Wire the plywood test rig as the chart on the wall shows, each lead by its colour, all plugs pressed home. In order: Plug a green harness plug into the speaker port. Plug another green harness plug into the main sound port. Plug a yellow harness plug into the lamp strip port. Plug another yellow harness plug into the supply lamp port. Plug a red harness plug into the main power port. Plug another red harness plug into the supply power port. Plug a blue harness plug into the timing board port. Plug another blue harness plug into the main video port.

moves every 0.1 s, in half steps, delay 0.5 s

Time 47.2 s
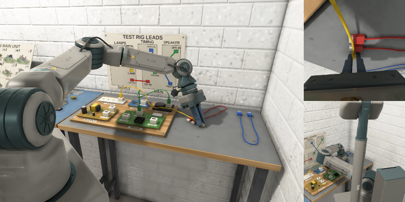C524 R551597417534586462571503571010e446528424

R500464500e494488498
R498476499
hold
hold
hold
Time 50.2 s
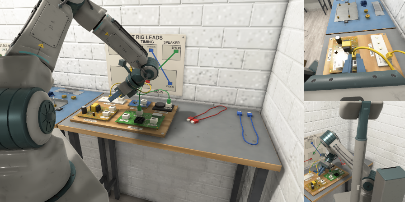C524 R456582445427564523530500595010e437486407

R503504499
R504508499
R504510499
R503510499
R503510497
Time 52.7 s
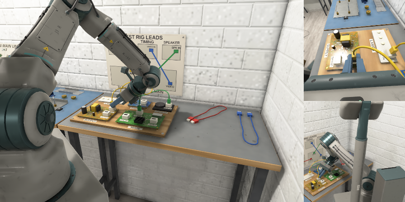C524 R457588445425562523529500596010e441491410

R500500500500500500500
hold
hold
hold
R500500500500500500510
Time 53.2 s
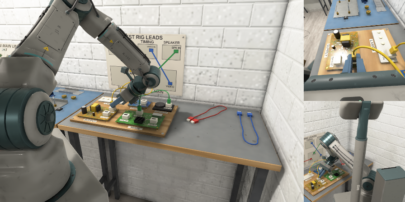C524 R457588445425562523529500596010e441491410

R500500500500500500509
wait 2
R502498501
R503494499499500497500
R503490499499502496500
hold
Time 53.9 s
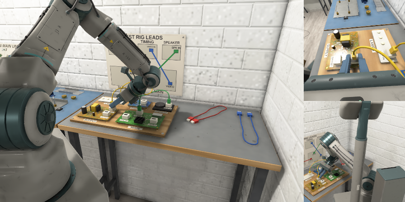C524 R457588445425562523529500596020e441491410

R500498500500500500500
hold
R500500500500500500481
hold
hold
hold
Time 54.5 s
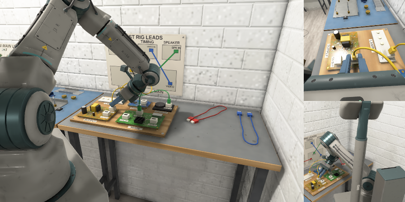C524 R458587444427564524530500595019e440489409

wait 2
R500502500
R500506500
R500510500
R500516500
R500520500
R500522500
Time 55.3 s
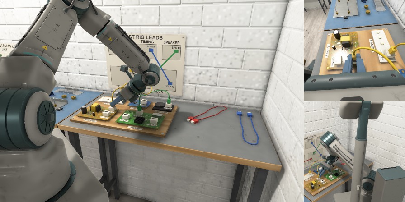C524 R458587445427564523530500595010e440489409

R500522500
R500526500
R501502503498500499500
R499502502497500497500
hold
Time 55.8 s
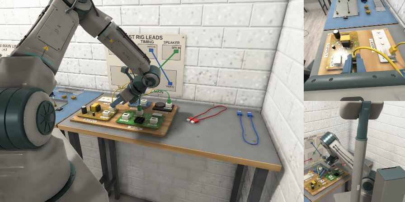C524 R458588444426563524530500595010e441490410

hold
hold
hold
R502502501501500498512
hold
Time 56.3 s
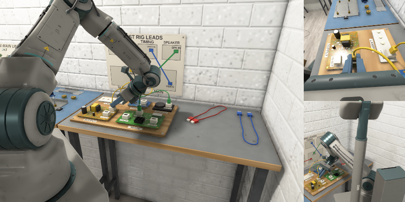C524 R458588445425563523529501596010e442490410

R500502500
R508494496
R519484494
R529476491
R531472490
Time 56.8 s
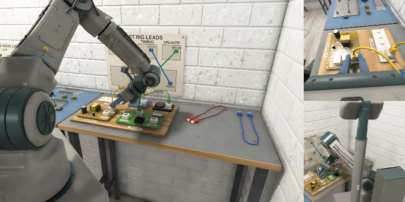C524 R458588445426563523529500596022e441490410

R534468489e512488491
R538466488e513490492
R547454487496508499500e516482485
R558440487488518498492e514472478
R563430484475534498500e504464472
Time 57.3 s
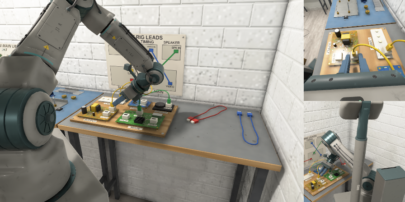C524 R461585443426564523530500595022e443489409

R565428485463552497500e490460469
R562432486457562495500e477462469
R560440486453566494500e473470475
R565450485453568494500e475484487
R573458481453568494500e484498498
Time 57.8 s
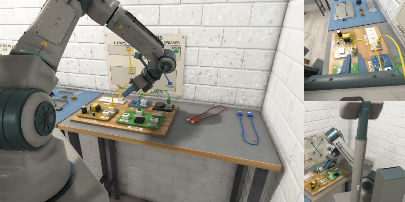C524 R475572440429566526539505592014e447484405

R580470478453568496500e493512513
R583482477453568496500e504526525
R585496475453568494500e514538533
R587504472453568494500e524548538
R587512470453568494500e534558542
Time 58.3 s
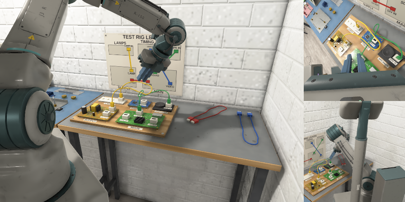C524 R492555435451581531583532546014e442475398

R583522470453568494500e542566543
R578534471453568494500e549574541
R574546471453568494500e557580535
R571558472460558494500e560580528
R564566476470544496500e559574519
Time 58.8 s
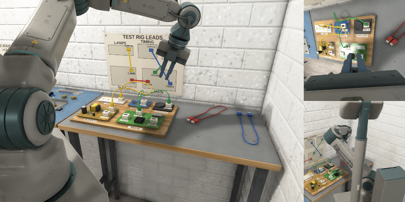C524 R515552428472594517591532473014e444483405

R551562482482528498500e552558510
R532550488492512499500
R515530495
R504512499
hold
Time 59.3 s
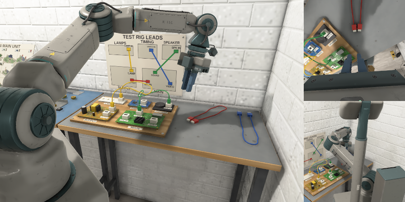C524 R535564420479597491558505419014e458503414

hold
hold
B505500500
B518500500
R502502501 B532500500
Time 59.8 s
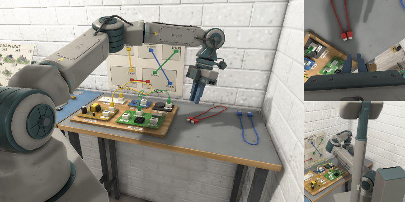C524 R541573418478597487551499414014e467512416

B537500499
B530500499
B514500499
hold
hold
hold
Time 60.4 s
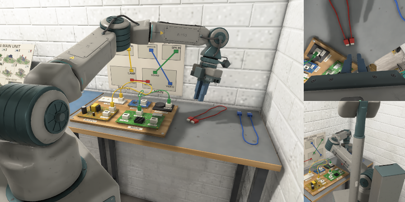C524 R548573424479597487551499414014e472512420

hold
hold
R497518501
R495538502
R495552502500498500500
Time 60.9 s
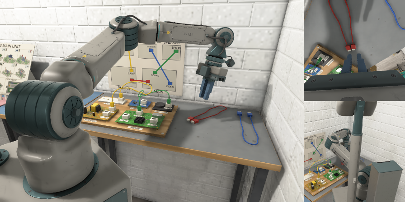C524 R552573427479597487551500414014e478512425

R497556501
R497550501
R500536500e495524507
R500518500
R500506500
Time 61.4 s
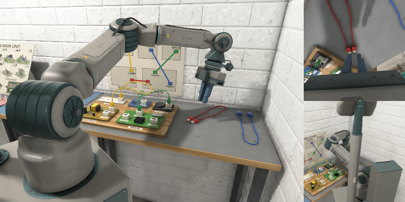C524 R552578428479597487551499414014e477514426

hold
hold
R502520501511502483500
R502536501518504468500
R498538499515504469500
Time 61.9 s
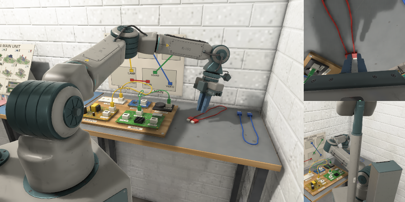C524 R551588428479597486552500415014e477519427

R503532499512502479500
R503526499506500489500
R500518500501500496500
R499512502
R500506500500500500486
hold
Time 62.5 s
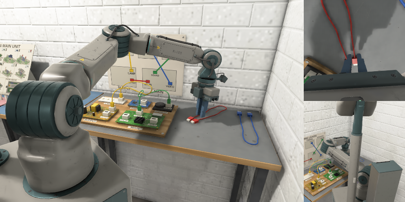C524 R552594428495600496550499414014e468519430

hold
hold
R500498500
R499486497e496498501
R499474491e496492499
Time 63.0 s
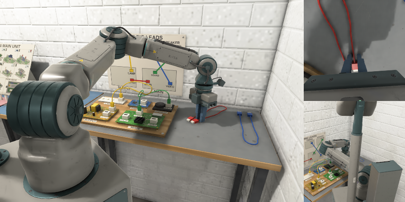C524 R552599428500600499550499414014e466520431

R499474480
R499482472
R499500468
R498516470
R499522480
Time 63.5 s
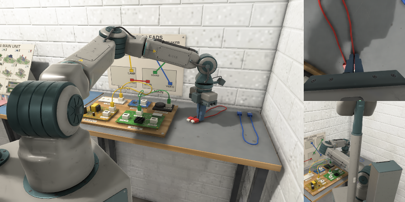C524 R552597428500600499550499414002e466520431

R500520489500500500511
hold
R500504500
hold
R500500500499500502523
